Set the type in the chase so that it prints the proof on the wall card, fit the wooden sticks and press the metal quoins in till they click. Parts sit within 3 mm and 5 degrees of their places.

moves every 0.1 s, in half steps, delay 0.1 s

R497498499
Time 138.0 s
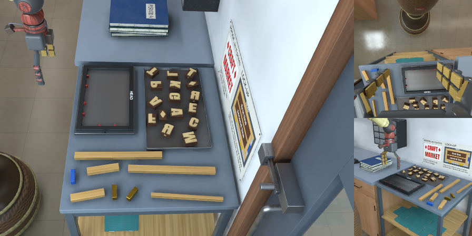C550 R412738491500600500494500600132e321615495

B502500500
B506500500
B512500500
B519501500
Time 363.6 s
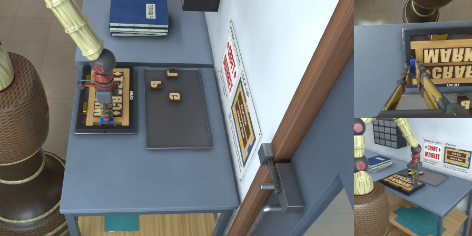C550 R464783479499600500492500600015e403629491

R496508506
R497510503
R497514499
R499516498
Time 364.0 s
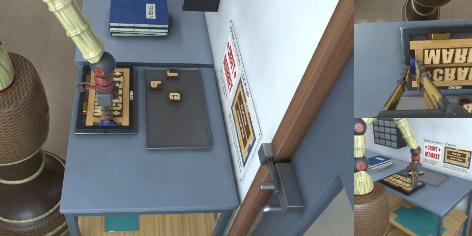C550 R464786479500600500492500600015e405630491

R499518498
R499518498
R499520498
hold
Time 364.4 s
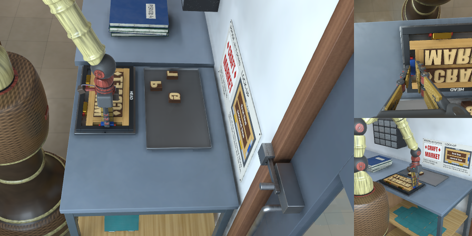C550 R464788479500600499492501600015e407632491

hold
R499512498
R499504498
R499500496
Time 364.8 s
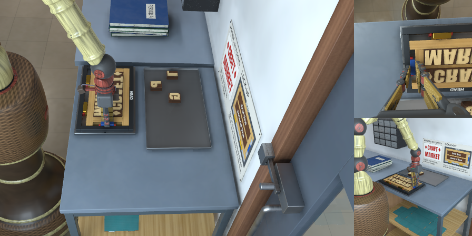C550 R464788479500600500492500600015e407632491

R499496496
R499494496
R499492498
hold
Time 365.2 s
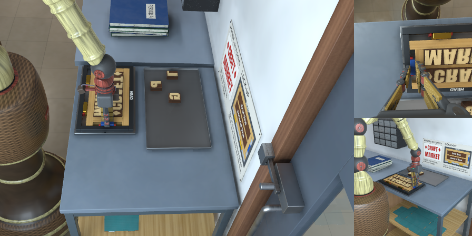C550 R464788479500600500492500600015e406632491

hold
R499492498500500500517
hold
hold
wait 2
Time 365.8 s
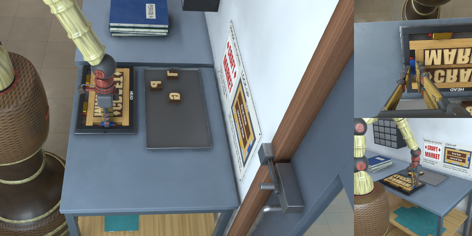C550 R464788479499600500492500600016e406632491

R497496499
hold
hold
R497494499
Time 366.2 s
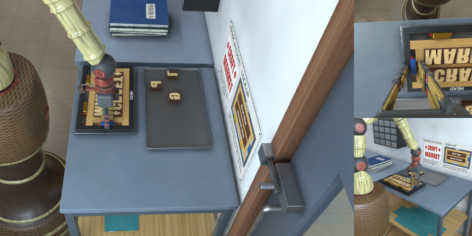C550 R464788479500600500492500600032e406631491

R497486499
R497476499
R496466501
R498468501
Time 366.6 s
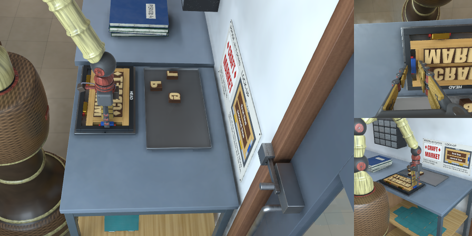C550 R464785479500600500492500600032e404630491

R498482501
hold
hold
hold
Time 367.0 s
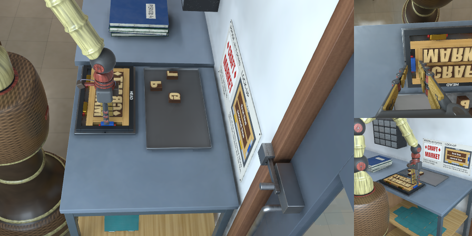C550 R464782479499600500492500600032e402628492

R497478499499500498540
R497454497499500498540
R495430481500500500540
R490420461501500502540
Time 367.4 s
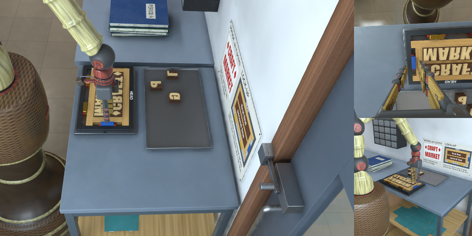C550 R464776478500600500492501600032e398626492

R491414433500500500540
R489416417500500500540
R490424414500500500540
R489436423501500502539
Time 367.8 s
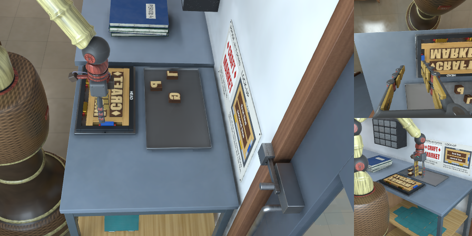C550 R462759465501600500492500600055e388620491

R492452441
R495466462
R496482482
hold
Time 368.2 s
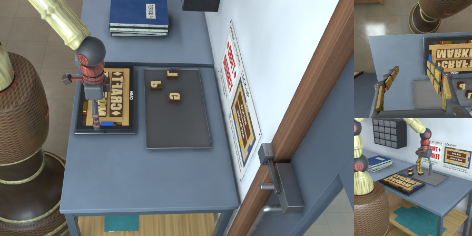C550 R461751454500600501492499600089e384618489

hold
hold
hold
hold
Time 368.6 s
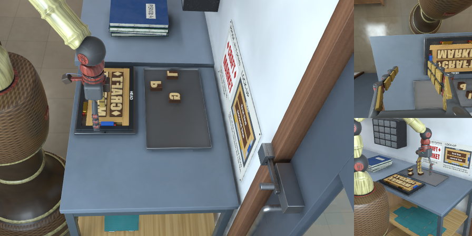C550 R461750454500600500492500600090e384618489

hold
hold
hold
hold
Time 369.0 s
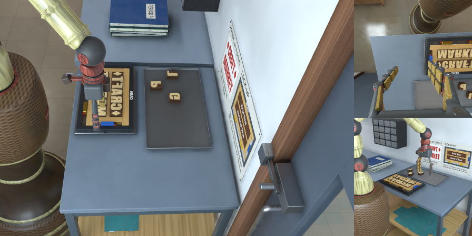C550 R461750453500600500492500600090e384618489

hold
hold
hold
hold
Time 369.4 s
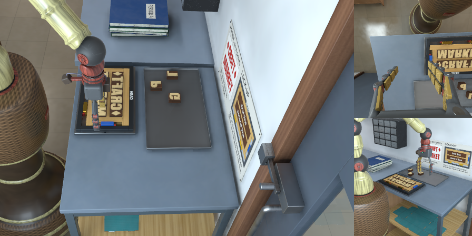C550 R461750453500600500492500600090e384618489

done
